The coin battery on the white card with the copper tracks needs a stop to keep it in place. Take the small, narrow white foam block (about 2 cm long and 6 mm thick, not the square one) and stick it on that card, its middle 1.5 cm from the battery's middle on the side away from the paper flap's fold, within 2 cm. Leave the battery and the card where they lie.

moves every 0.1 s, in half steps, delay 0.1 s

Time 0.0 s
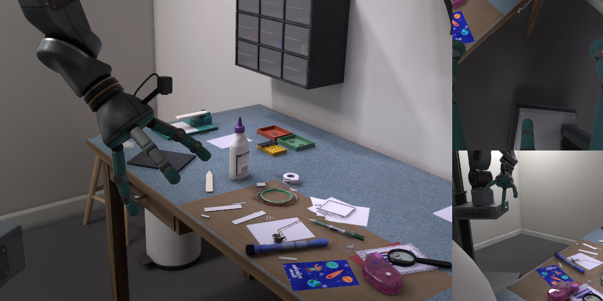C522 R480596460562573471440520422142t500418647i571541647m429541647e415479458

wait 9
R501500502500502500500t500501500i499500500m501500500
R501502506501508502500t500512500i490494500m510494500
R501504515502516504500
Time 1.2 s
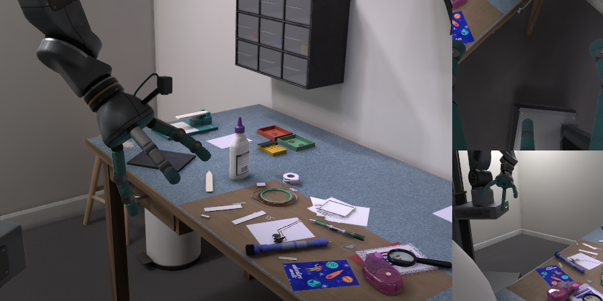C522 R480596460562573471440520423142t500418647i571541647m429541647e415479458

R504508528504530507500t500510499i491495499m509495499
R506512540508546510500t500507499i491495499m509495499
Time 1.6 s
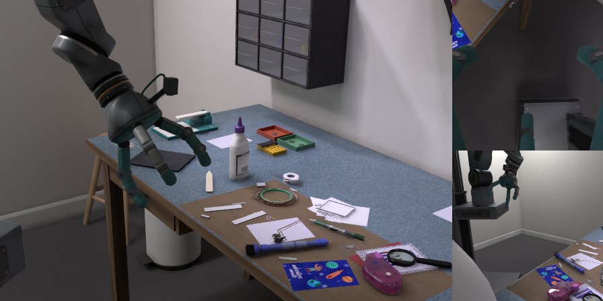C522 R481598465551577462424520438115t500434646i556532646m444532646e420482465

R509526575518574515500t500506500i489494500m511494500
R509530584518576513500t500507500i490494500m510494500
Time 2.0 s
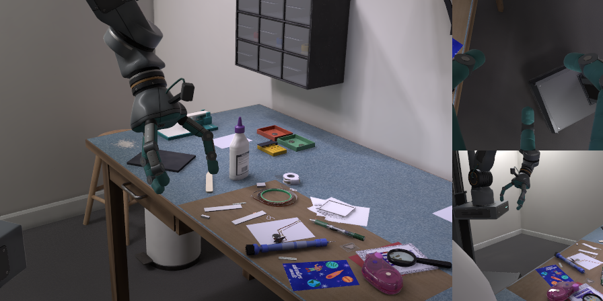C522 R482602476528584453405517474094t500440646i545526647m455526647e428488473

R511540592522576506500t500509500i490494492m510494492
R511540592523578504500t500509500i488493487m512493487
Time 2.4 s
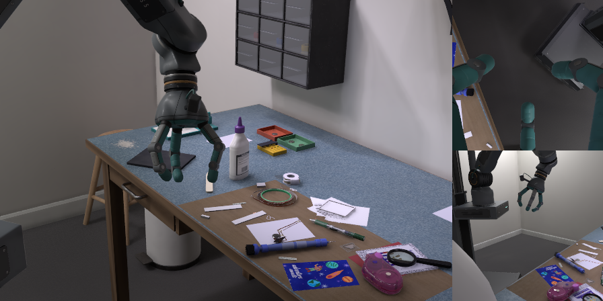C522 R484610493502590457403513522065t500451647i531518638m469518638e439500482

R510542590523576496500t500512489i491495498m509495498
R509542588521576493500t500513490i495497500m505497500
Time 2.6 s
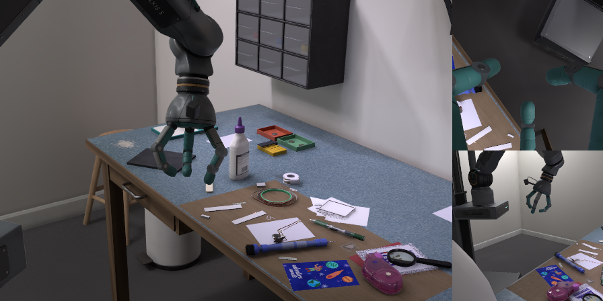C522 R485614504491594466415510551047t500461641i524514633m476514633e445507486

R509544587520576491500t500510494i496497500m504497500
R509546587520576487500t500507497i496498500m504498500
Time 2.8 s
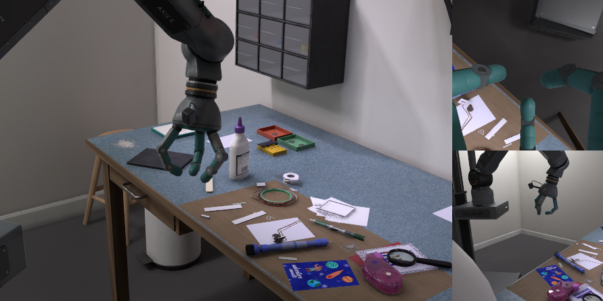C522 R485617510487595472425509566038t500467635i521512633m479512633e446510487

R510548586519578485500t500505499
R509550584518578483500t500505500
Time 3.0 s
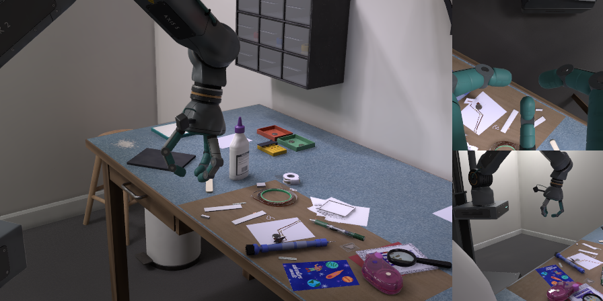C522 R486623520485597483448506585030t500473633i518510633m482510633e449515490

R509552584515578482500t500504500
R507554583513576482500t500503499i498499499m502499499
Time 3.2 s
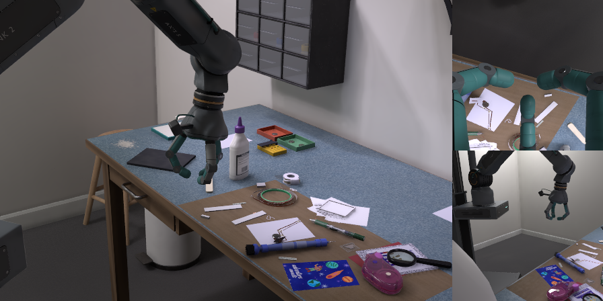C522 R487628528486599492471504596026t500476633i517510633m483510633e449519493

R507554580511576478500t500506497i493496495m507496495
R505556577508576477500t500502499i497498498m503498498
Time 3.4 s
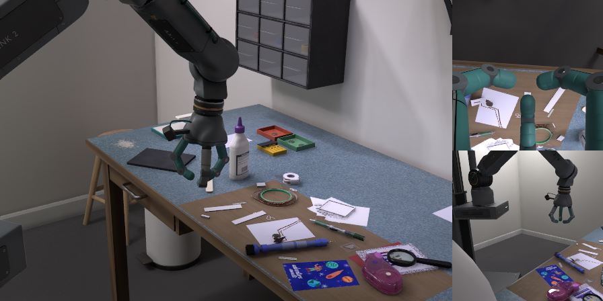C522 R488633536490600498494502600023t500478632i516510632m484510632e449522496

R505554568505576477500t500505498i494496497m506496497
R504554562504574477500t500500502i504502503m496502503
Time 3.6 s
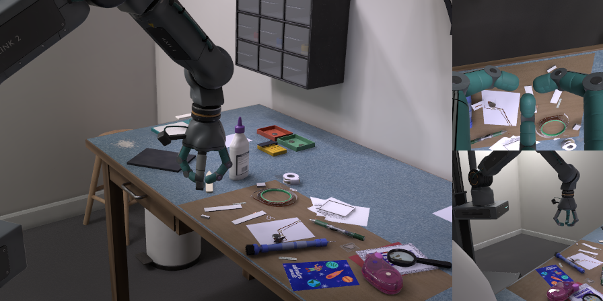C522 R489638543497600501518500598016t500481631i513508630m487507630e448526500

R505550552502566478500
R503546544499558482500
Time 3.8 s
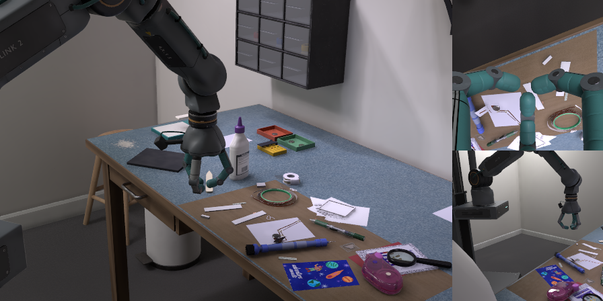C522 R490643549504600501540497592016t500482631i513508631m487507631e447530504

R505540534499548485500
R503534526499538489500
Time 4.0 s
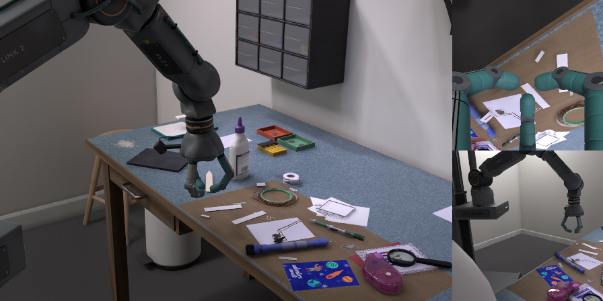C522 R491646552508600500552496586021t500481632i516509632m484509632e446533506

R503524519501524493500
R501516511500514496500
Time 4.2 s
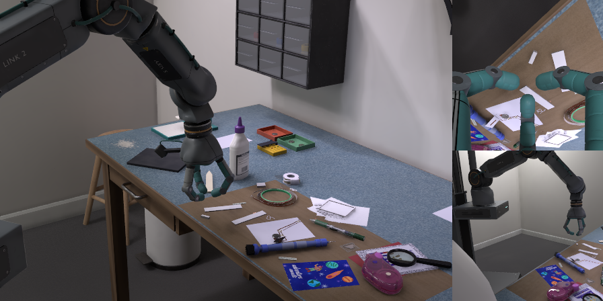C522 R491650555512599497564494577022t500481633i516509632m484509632e445538509

R501506506
hold
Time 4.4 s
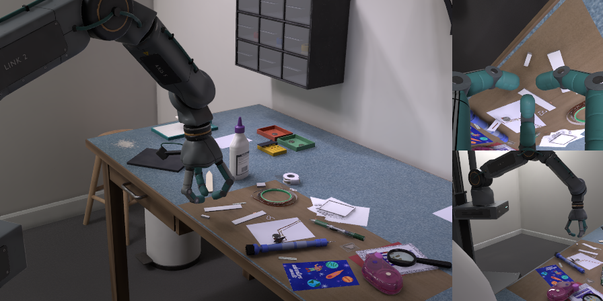C522 R491652556513599497567493574022t500481633i516509632m484509632e445540510

hold
R499498498
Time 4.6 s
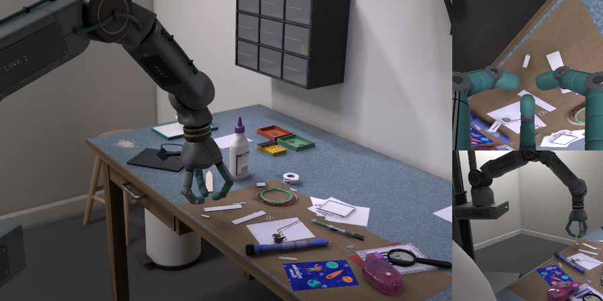C522 R491652556514599497567493574022t500481633i516509632m484509632e445540510

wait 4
R501496497
hold
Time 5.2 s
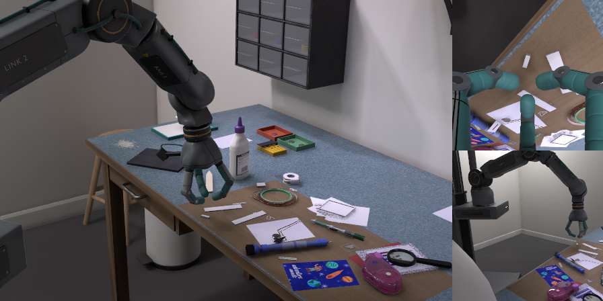C522 R491652556514599497567493574022t500481633i516509632m484509632e445540510

hold
hold
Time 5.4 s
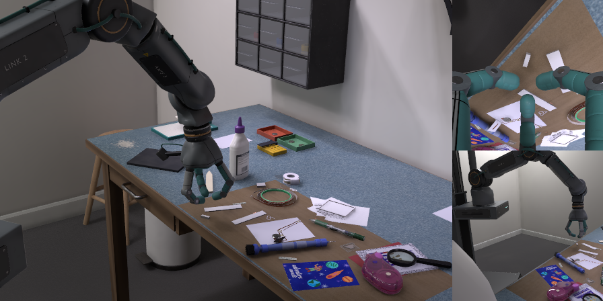C522 R492652556514599497567493574022t500481633i516509632m484509632e445539510

hold
R499502498
R499506498
R499510498
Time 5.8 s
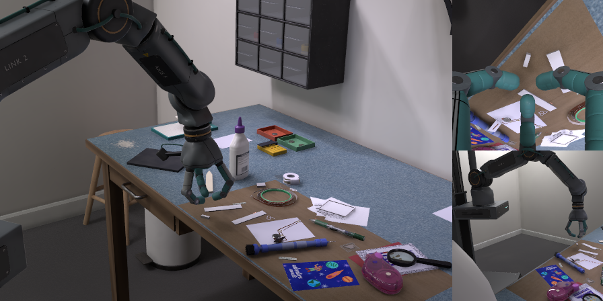C522 R491652556514599497567493574022t500481633i516509632m484509632e445540510

R499510498
R499510498500502500500
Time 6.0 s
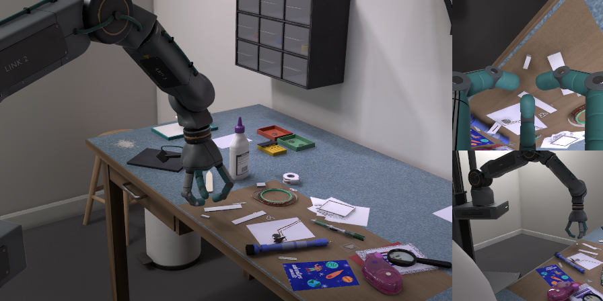C522 R491654556514599497567493574022t500481633i516509632m484509632e445541510

R499510498
R499510498
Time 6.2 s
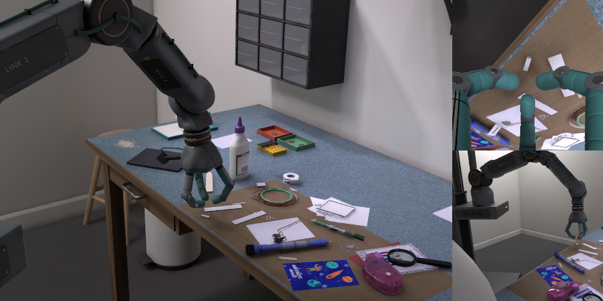C522 R491655556514599497567493574022t500481633i516509632m484509632e446541510

R499510498
R499510498
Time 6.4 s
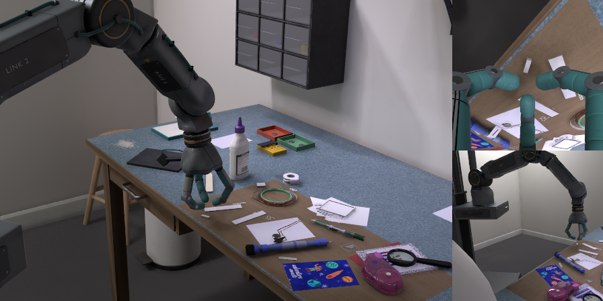C522 R491655556514599497567493574022t500481633i516509632m484509632e446542511

R499512498500502500500
R499510498
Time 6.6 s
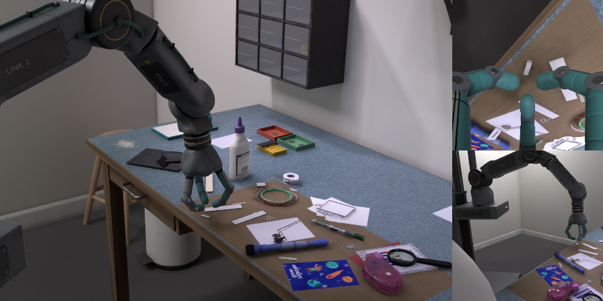C522 R491657555513599496567493574022t500481633i516509632m484509632e446543511

R499510498
R499510498
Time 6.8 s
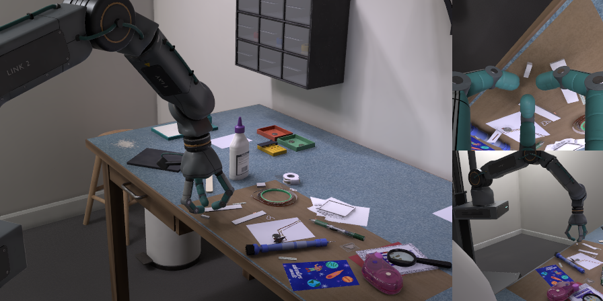C522 R491658555513599496568494573022t500481633i516509632m484509632e446544511

R499512498
R499510498
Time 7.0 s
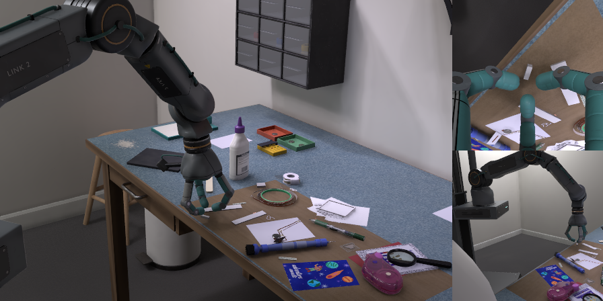C522 R491659555513599496568493573022t500481633i516509632m484509632e446545511

R499510498
R499508498
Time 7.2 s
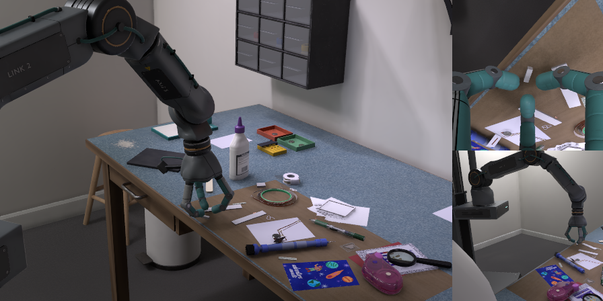C522 R491660555513599496568493573022t500481633i516509632m484509632e446545511

R499508498
R500504500
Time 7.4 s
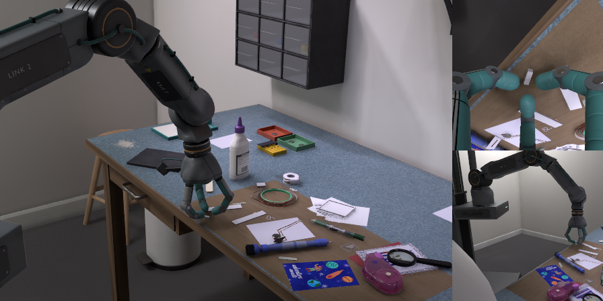C522 R491661555513599496568493573022t500481633i516509632m484509632e446546512

R500504500
R499504498
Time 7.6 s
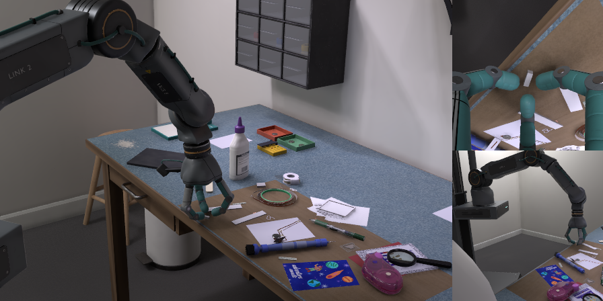C522 R491662555513599496568493573022t500481633i516509632m484509632e446547512

R499506498
R499506498
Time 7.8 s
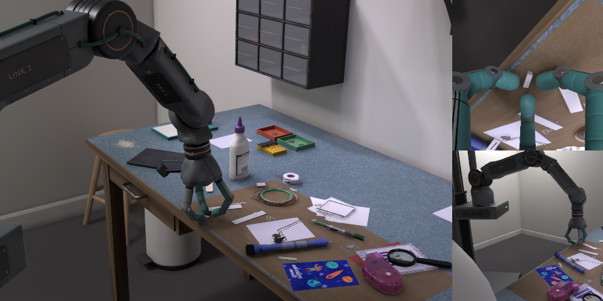C522 R491662555513599496568493573022t500481633i516509632m484509633e447547512

hold
R499504498
